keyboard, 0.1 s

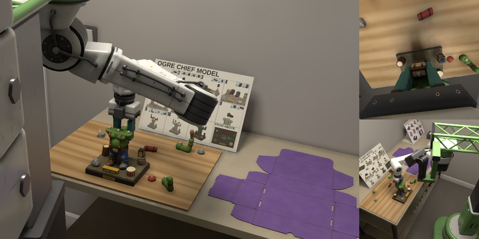R -143 681 1278, 0 100 0, 94 0 -35, 39. Base. Camera 1651, 3 43 90, 100 -7 0

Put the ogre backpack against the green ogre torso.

> z12
